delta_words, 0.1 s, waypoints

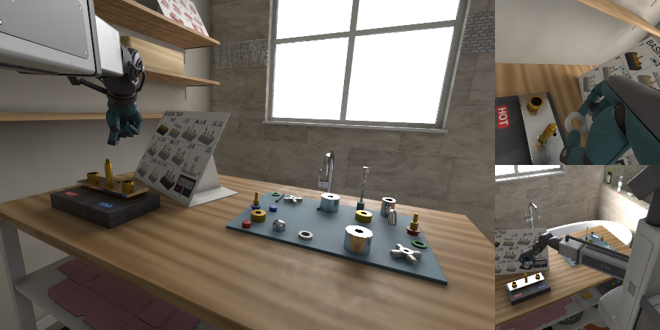R -351 100 639, -17 98 -5, -27 0 96, 6, tips 17 28 104, 18 66 105, 7 32 73, -8 29 66, -17 31 59. Base. Camera 273, 1 22 98, 100 -3 0

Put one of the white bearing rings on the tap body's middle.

R left 13 down 16 near 1 ccw 3 close 6t500503499i501496498m500500500r499500498l501500501 B500500500
